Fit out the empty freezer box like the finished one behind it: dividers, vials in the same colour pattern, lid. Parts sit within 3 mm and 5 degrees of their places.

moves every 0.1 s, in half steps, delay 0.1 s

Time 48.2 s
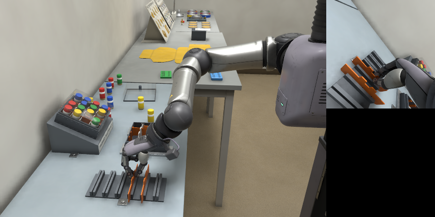C525 R478622411491600501401491511000t513532605i520544606m505544606r492534555e524568481

R502436507500494500500t501510496i499498498m500496497r500500497
R504422517500486500500t501509496e503464535
R504428531500472500500t500509497i499496499m499495498
R506446546500462497500i499495499r500500498
R505468556500454497500r500500498
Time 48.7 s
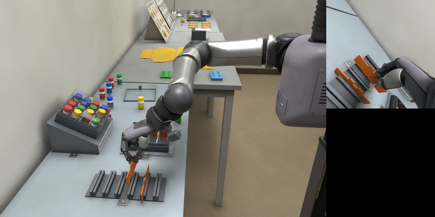C525 R478610413491600500400491504000t513534604i520545605m506544605r492534552e525563486

R506484559500452497500r500500498
R505494556501450499500
R505500556501450499500r500501498e540500577
R505504556501450499500e545504576
R507504558499452499500
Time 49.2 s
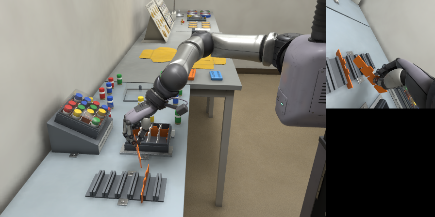C525 R479606427493600498406493466000t513533604i520544605m505543605r492534549e533560508

R507504558499452499500r500501498
R505504556499452499500
R505504556500450500500
R504504558500450500500
R504502558500450500500e536512535
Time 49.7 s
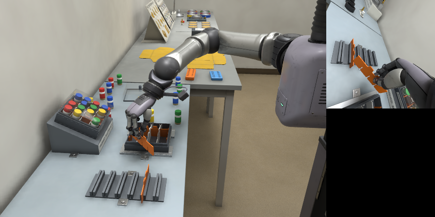C525 R480607439495600495425493435000t513533604i520544605m505543605r492536547e543559519

R505502556499450501500e530518527
R505504556499450501500
R505504556499450501500
R505504556499450501500
R507504555499450501500
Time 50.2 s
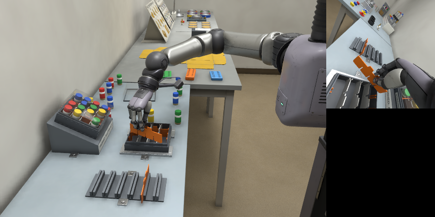C525 R481608451496600493450492414000t513533604i520544605m505543605r492536547e548562524

R507504555499450501500
R505506554499452501500
R503512544499460501500
R503518530499472501500
R503518514
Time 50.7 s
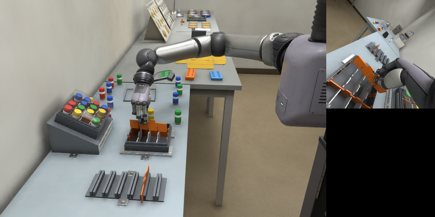C525 R482610463498600490482490402000t513533604i520544605m505543605r492536547e549565525

hold
R503502500500498500500
hold
R501498499
hold
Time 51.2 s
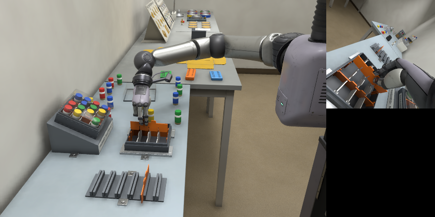C525 R482612465499599490489490401000t513533604i520544605m505543605r492536547e549566524

Rt500509497i499497498m500495497r500499501
hold
hold
Rr500499500
Ri499496499
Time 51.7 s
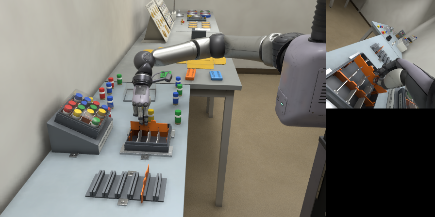C525 R482612465499599490489490401000t513534604i520545605m505543605r492535548e549566524

Rr500499500
hold
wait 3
R501500499501496501500
R501500499501492501500
R500502497501490501500
